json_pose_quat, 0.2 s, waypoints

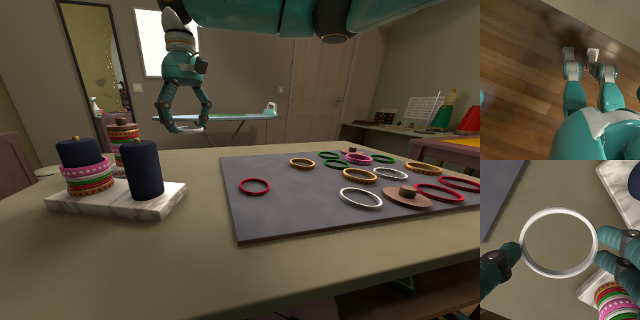R 575 -169 139, 0 2 -100, -25 97 2, 62, tips 0 -41 146, 12 38 147, -12 37 147. L 328 179 304, 0 0 -100, 0 -100 0, 126, tips 0 75 145, 12 -74 147, -12 -74 147. Base. Head -34 20. Camera 180 -52 192, 78 -53 -34, -56 -83 0
{"right": {"position": [0.575, -0.169, 0.139], "rotation": [0.001, -0.124, 0.992, 0.008], "gripper": 0.062, "thumb": [0.000, -0.041, 0.146], "index": [0.012, 0.038, 0.147], "middle": [-0.012, 0.037, 0.147]}, "left": {"position": [0.328, 0.179, 0.304], "rotation": [0.002, -1.000, 0.000, 0.001], "gripper": 0.126, "thumb": [0.000, 0.075, 0.145], "index": [0.012, -0.074, 0.147], "middle": [-0.012, -0.074, 0.147]}, "base": [0.000, 0.000, 0.000], "head": [-0.595, 0.350]}

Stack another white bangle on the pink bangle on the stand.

{"right": {"position": [0.579, -0.115, 0.155], "rotation": [0.001, -0.124, 0.992, 0.009], "gripper": 0.059, "thumb": [0.000, -0.039, 0.146], "index": [0.012, 0.037, 0.147], "middle": [-0.012, 0.036, 0.147]}, "head": [-0.592, 0.349]}
